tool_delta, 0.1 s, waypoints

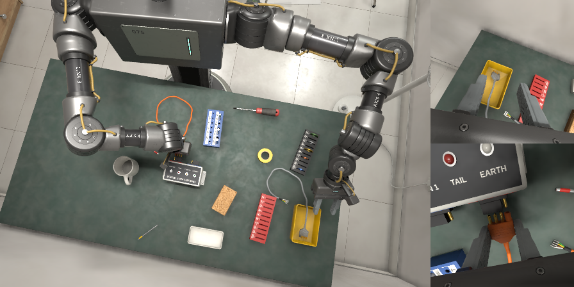R -145 1115 169, 1 100 -1, -98 1 21, 34. L 362 907 -62, -1 70 -72, -100 0 2, 46. Base. Camera 1944, 0 98 17, 100 0 0

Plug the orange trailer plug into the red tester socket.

R510500500500500500466 L500501501 B500500500
